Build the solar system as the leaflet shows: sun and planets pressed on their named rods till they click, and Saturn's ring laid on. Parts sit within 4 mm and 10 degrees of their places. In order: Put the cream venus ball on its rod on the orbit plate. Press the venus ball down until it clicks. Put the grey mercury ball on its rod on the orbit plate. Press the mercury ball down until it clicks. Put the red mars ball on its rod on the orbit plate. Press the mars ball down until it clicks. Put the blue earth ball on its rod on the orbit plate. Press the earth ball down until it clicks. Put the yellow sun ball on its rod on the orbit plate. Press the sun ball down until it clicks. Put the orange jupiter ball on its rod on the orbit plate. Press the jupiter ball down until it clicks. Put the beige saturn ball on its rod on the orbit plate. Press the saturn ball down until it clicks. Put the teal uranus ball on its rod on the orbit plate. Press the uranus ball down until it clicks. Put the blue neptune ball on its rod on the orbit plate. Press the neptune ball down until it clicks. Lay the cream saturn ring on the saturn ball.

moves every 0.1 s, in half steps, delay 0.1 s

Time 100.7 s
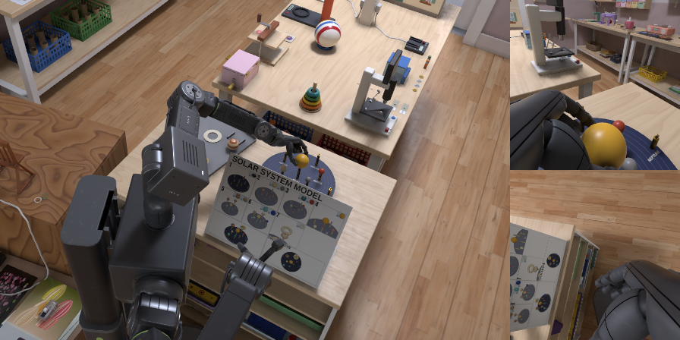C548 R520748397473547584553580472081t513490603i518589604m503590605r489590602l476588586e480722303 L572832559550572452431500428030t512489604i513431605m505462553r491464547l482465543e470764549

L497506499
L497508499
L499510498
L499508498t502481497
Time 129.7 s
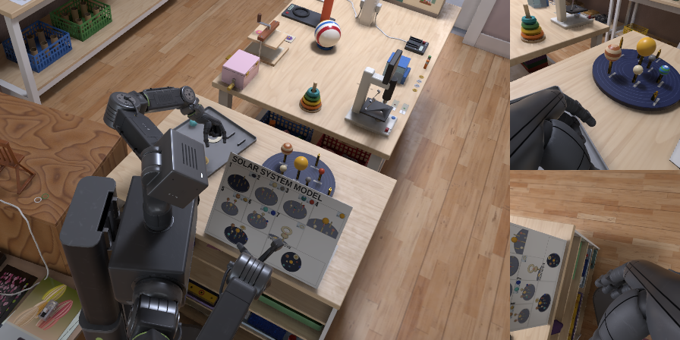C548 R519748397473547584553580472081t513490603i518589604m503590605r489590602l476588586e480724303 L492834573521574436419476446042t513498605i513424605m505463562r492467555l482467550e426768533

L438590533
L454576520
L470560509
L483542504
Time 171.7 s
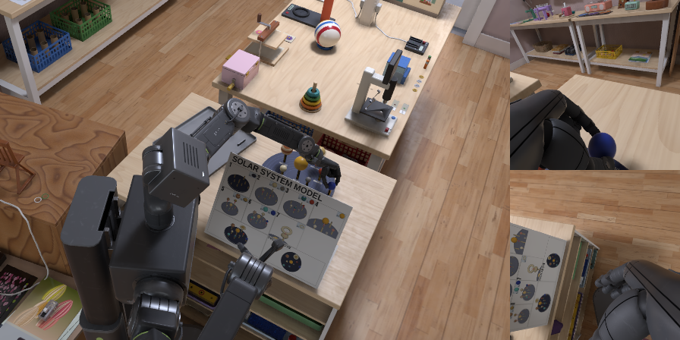C548 R520748397473547584553580472081t513490603i518589604m503590605r489590602l476588586e479723303 L601844542520587456409500459015t512479604i512442605m506462553r491464547l482465543e506771542

hold
L497498499
hold
hold
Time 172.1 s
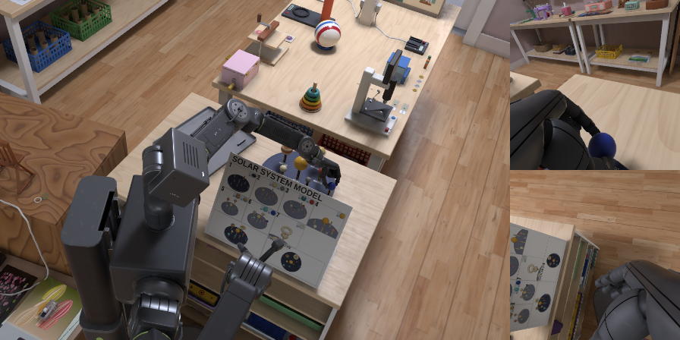C548 R520748397473547584553580472081t513490603i518589604m503590605r489590602l476588586e479723303 L601844542520588456409500459015t512479604i512442605m506462553r491464547l482465543e506772542

Lt500495499i501505499
Lt499500500i500501500
Lt500501500i500499500
Lt500501500i500498500
L499498498t500502500i500498500
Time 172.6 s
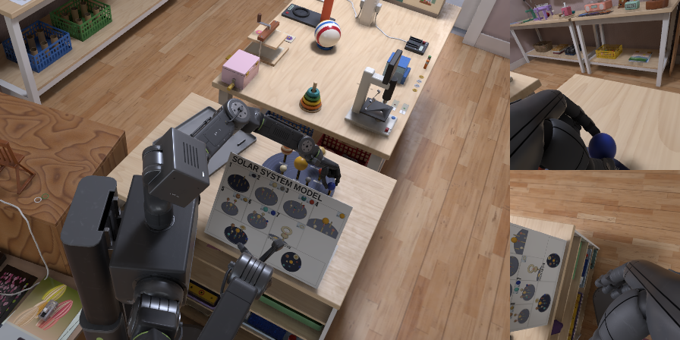C548 R520748397473547584553580472081t513490603i518589604m503590605r489590602l476588586e479723303 L601844542520588456409500459017t512481605i512440605m506462553r491464547l482465543e506772542

Lt500503500i500497500
Lt500504500i500498500m500501502r500500501l500500501
Lm500501505r500502505l500501504
Lt501501500i500499500m500501506r500501504l500501503
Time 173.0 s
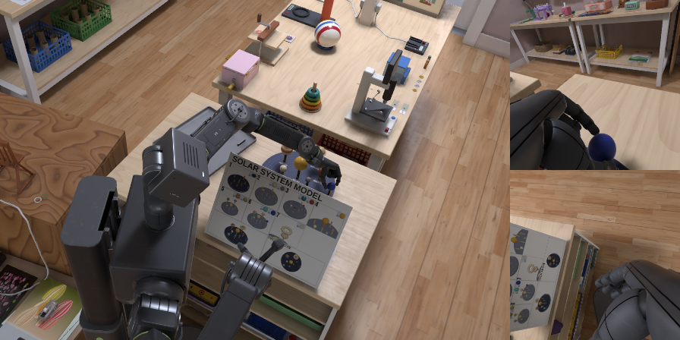C548 R520748397473547584553580472081t513490603i518589604m503590605r489590602l476588586e479723303 L601844542520588456409500459022t512484604i512438605m506463555r492465548l482466544e506772542

Lm500500506l501502503
L497492499r500500502l501501503
L497482499m500500503l501501503
L496470498t500495500i500505500r500501504l500500503
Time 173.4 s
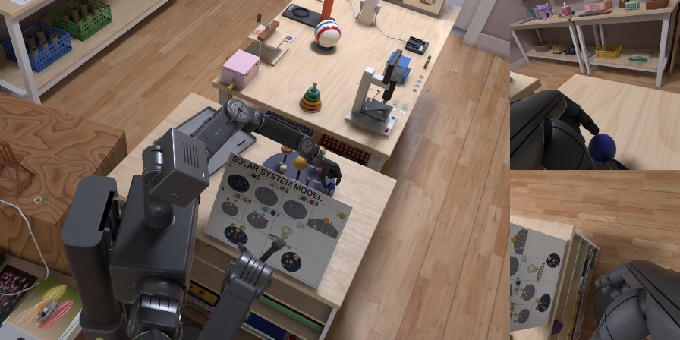C548 R520748397473547584553580472081t513490603i518589604m503590605r489590602l476588586e479723303 L601844542520588456409500459022t513484604i512437605m506463561r492466552l482467548e505771542

L496462498
L496464498t500495500i500505500
L496474498t500496500i500505500
Lt500496500i500505500
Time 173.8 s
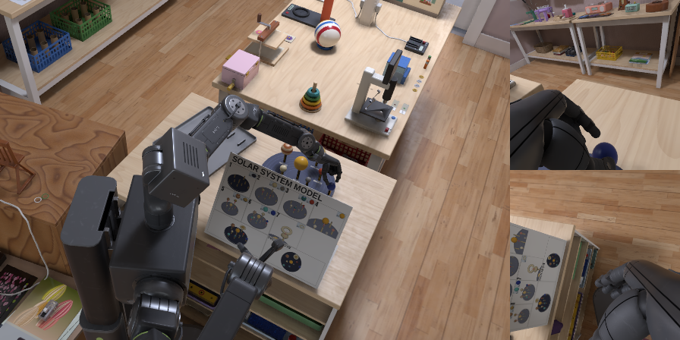C548 R520748397473547584553580472081t513490603i518589604m503590605r489590602l476588586e479723303 L600838542520588456409500459013t513479604i512443605m506463562r492467555l482467550e504768543

Lt500496500i500505500
Lt500496500i501505500
Lt500496500i501505500
Lt500496500i501505500
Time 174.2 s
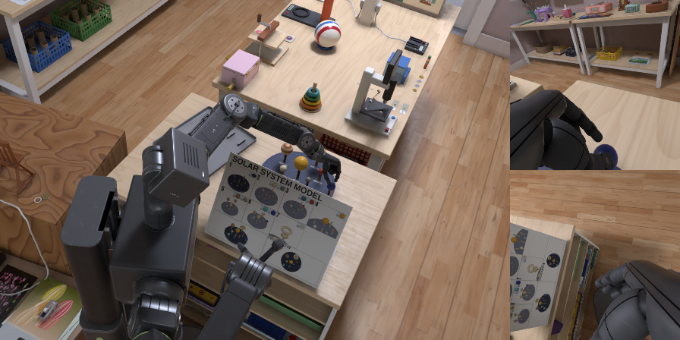C548 R520748397473547584553580472081t513490603i518589604m503590605r489590602l476588586e479723303 L600838542520588456409500459005t513474605i513449605m506463562r492467555l482467550e503768543

Lt499495500i500505500
L497500499t499495500i500505500
L497504499t500495500i501505500
L499508498t501495500i501505500
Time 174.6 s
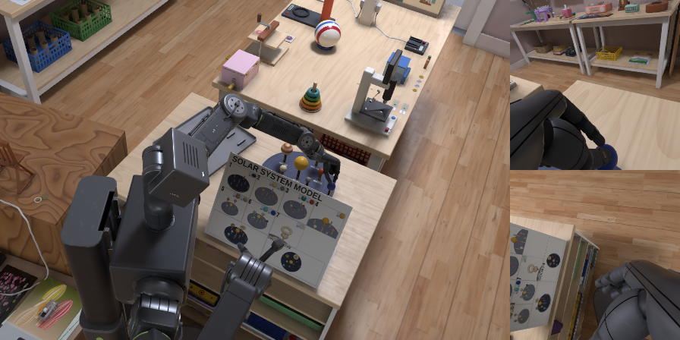C548 R520748397473547584553580472081t513490603i518589604m503590605r489590602l476588586e479723303 L600838542520587456409500459000t512468605i514455606m506463562r492467555l482467550e503768543

L499516498t500495500
L499522498t500496498i500506498
L497524499t501493498i501507498m500500497r500499498l500500498
L494524499t501491497
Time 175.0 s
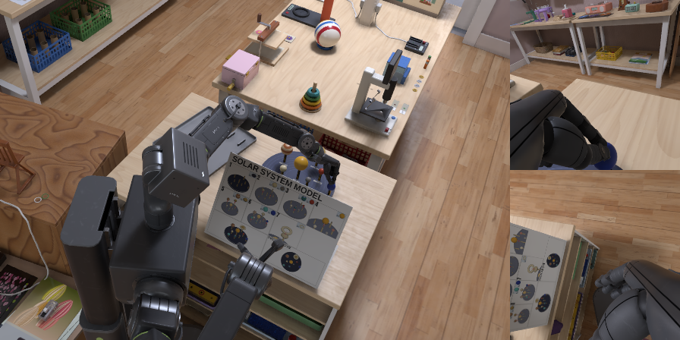C548 R520748396473547584553580472081t513490603i518589604m503590605r489590602l476588586e479723303 L601840542520587456409501459000t512467605i514459605m506463562r492466555l482467550e504770542

Lt502483494i503514494r500500498
L496516498t503475488i504523487m500500497r500500498l501499498
L497506499t502481492i503518491r500500498
L496496500t502483494i503516493l501500499
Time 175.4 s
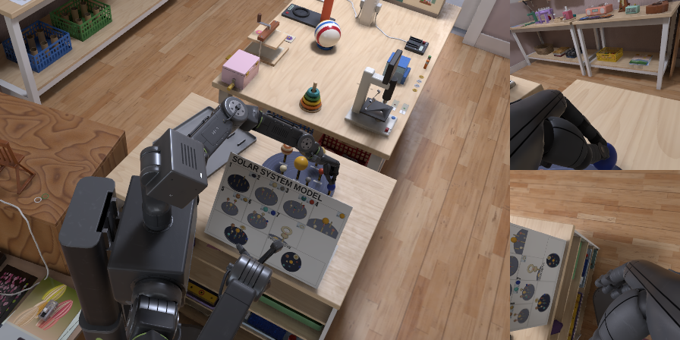C548 R520748396473547584553580472081t513490603i518589604m503590605r489590602l476588586e480723303 L601840542521587456409501459000t513465604i515458605m506463557r492466552l482466547e504770542

L497486499t501494497i501506497m500500502r500500501l500500501e497480502
L496482498t500505500i499494500m500500504r500501502e497482502
L496482498t500509500i498489500m500500505r500501503l500500502
Lr500500502
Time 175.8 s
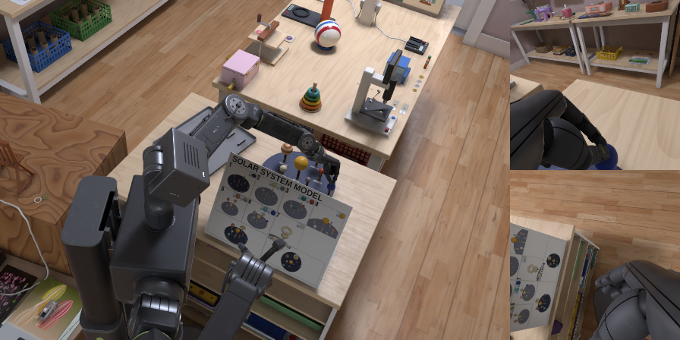C548 R520748397473547584553580472081t513490603i518589604m503590605r489590602l476588586e479723303 L600839542520587456409500459000t512469604i514454605m506463561r492467554l482467548e504768543

Lt500505500
Lr500499501l500500501
Lr500500501
L499494498t501503500i500497500
L497474499t500508500i500492500
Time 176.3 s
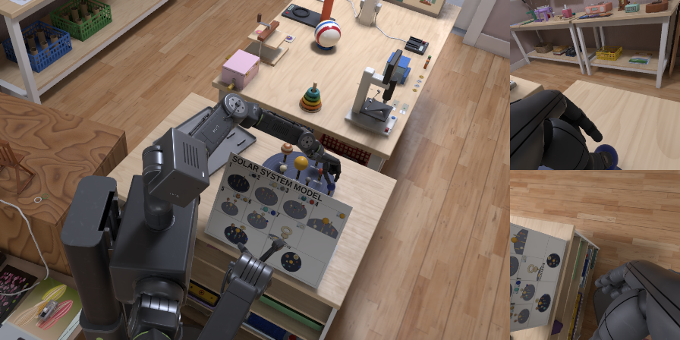C548 R520748397473547584553580472081t513490603i518589604m503590605r489590602l476588586e479723303 L600838542520588456409500459007t512474604i513447605m506463563r492466555l482467550e504768543

L494450506500498500500t500503500i500497500
L481424529t500506500i500494500
L464414556497496499500t500509500i500491500
L443422586497490499500t500515500i500485500
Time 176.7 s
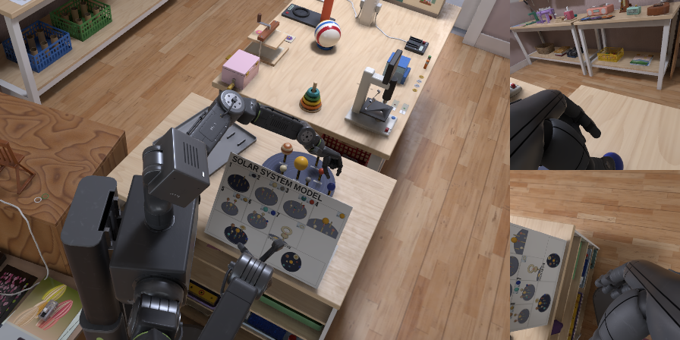C548 R520748397473547584553580472081t513490603i518589604m503590605r489590602l476588586e479723303 L598829546520587456409500458019t513482604i513439605m506463563r492466555l482467550e499765545

L430440606496484498500t500516500i500485500
L423462620495476496500t500511500
L419478625494470494500
L416490629494468494500
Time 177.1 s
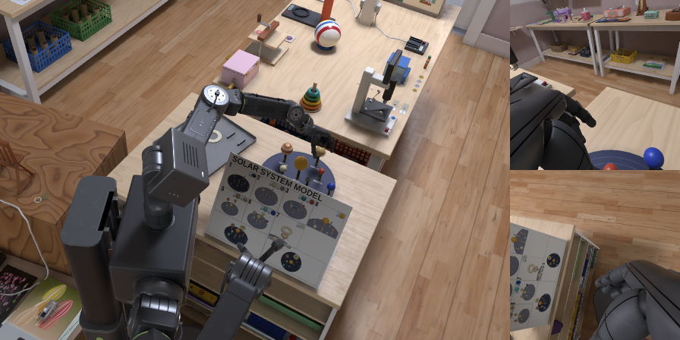C548 R520748397473547584553580472081t513490603i518589604m503590605r489590602l476588586e479723303 L587821564527586456414500448041t512497605i513424605m506463563r492466555l482467550e487765548

L415496628495468496500
L410500626495472496500
L404502621495474496500
L395504614495474496500e458512501
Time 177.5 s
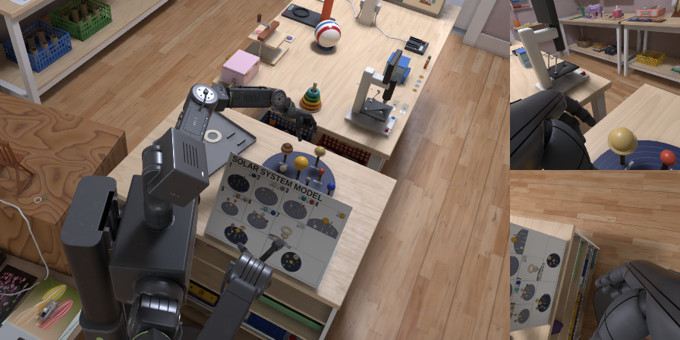C548 R520748397473547584553580472081t513490603i518589604m503590605r489590602l476588586e480723303 L574821585536584458424500435042t512498605i513424605m506463563r492466555l482467550e480766549

L389504604495474496500e450518499
L379506594496474498500
L370506583498476497500
L362506569498478497500
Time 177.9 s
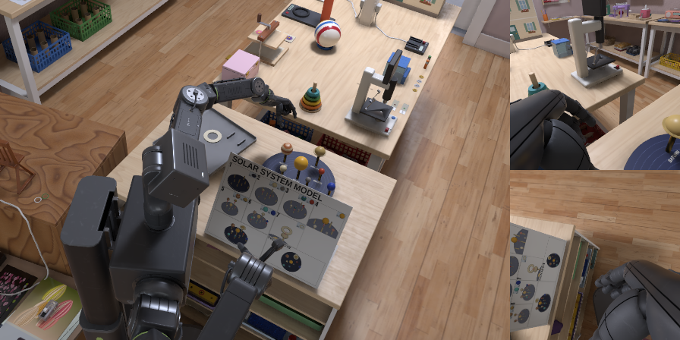C548 R520748397473547584553580472081t513490603i518589604m503590605r489590602l476588586e479724303 L556822602543582462434500425042t512498605i513424605m506463563r492466555l482467550e471769549

L357506558498482497500
L353506544498482497500
L351508534498484497500
L348508521498482497500
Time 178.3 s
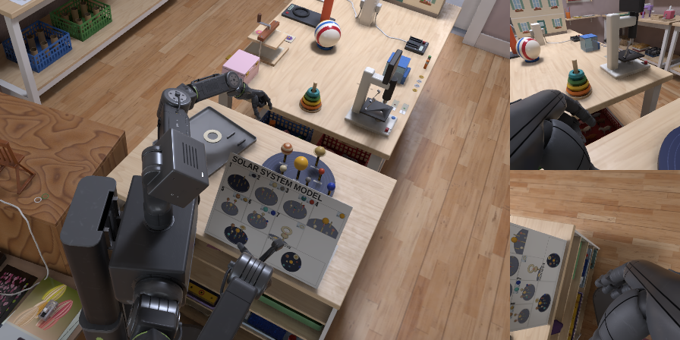C548 R520748397473547584553580472081t513490603i518589604m503590605r489590602l476588586e480724303 L533823611549580466442500418042t512498605i513424605m506463563r492466555l482467550e457772547

L345510513498482497500
L345514506497480495500
L346522503497478495500
L351538500497478495500
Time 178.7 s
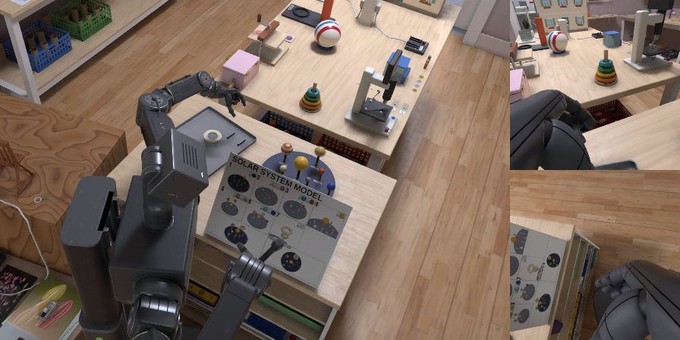C548 R520748397473547584553580472081t513490603i518589604m503590605r489590602l476588586e480724303 L508825613554579470452500412042t512498605i513424605m506463563r492466555l482467550e440775542

L361556498498480497500
L385578495498486497500
L415596493499488498500
L452602492499492498500
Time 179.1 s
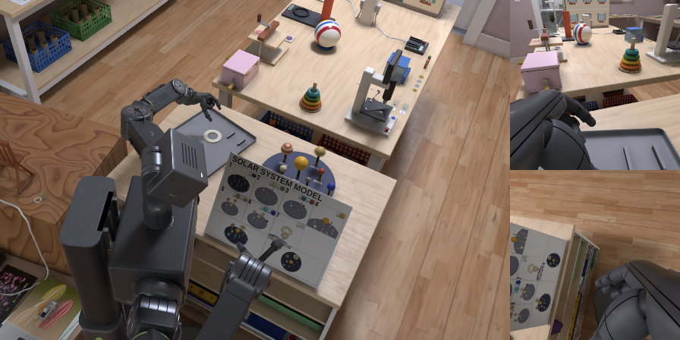C548 R519748397473547584553580472081t513490603i518589604m503590605r489590602l476588586e480723303 L488836613559577475460500408042t512498605i513424605m506463563r492466555l482467550e432783535

L482596490500494500500
L500576493500496500500
L507556493500496500500
L506532494
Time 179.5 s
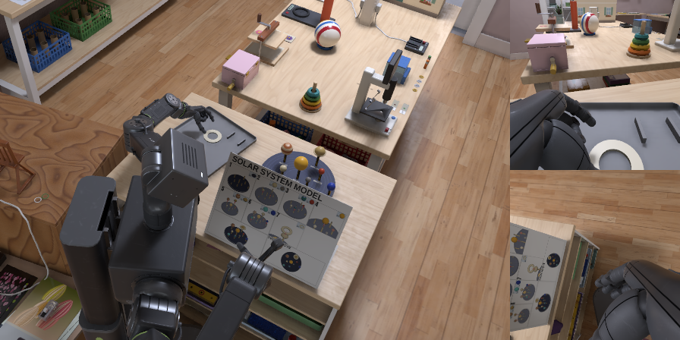C548 R520748397473547584553580472081t513490603i518589604m503590605r489590602l476588586e480723303 L486850612560577476463500407042t512498605i513424605m506463563r492466555l482467550e435792534

L504516495
hold
hold
hold
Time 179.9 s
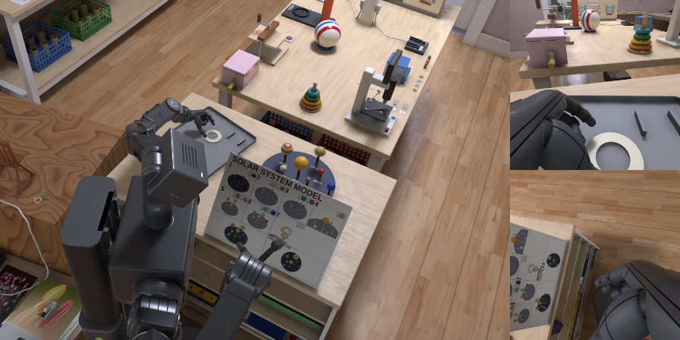C548 R519748397473547584553580472081t513490603i518589604m503590605r489590602l476588586e480723303 L487852612560577477464500407042t512498605i513424605m506463563r492466555l482467550e436794533

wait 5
L510504494
L517512489
L520520487e504504500
L517524489e509506499
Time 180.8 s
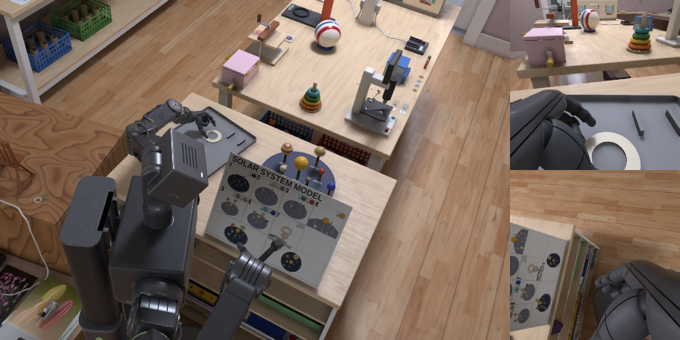C548 R519748397473547584553580472081t513490603i518589604m503590605r489590602l476588586e480723303 L489854611560577477464500407042t512498605i513424605m506463563r492466555l482467550e436794533

L512522492e513508501
L506520494e512512500
L502514496
hold
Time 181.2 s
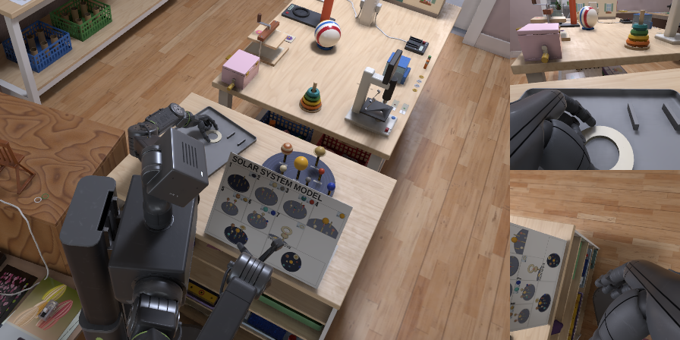C548 R520748397473547584553580472081t513490603i518589604m503590605r489590602l476588586e480723303 L490858610560576477464500407042t513498605i513424605m506463563r492466555l482467550e438796533

hold
Li500503500
Li500506500
Li499506500
Li499506500
Lt499500500i499506500
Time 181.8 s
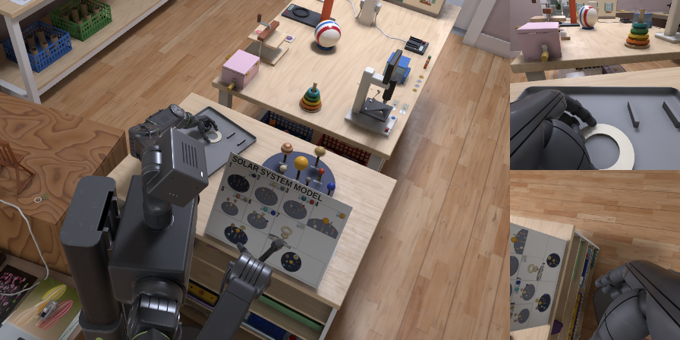C548 R519748397473547584553580472081t513490603i518589604m503590605r489590602l476588586e480723303 L490858610560577477464500407042t513499604i513427605m506463563r492466555l482467550e438796533

Li499506500
Li500506500
hold
Li500506500
Lt500491501i500507500m500500499r500500499
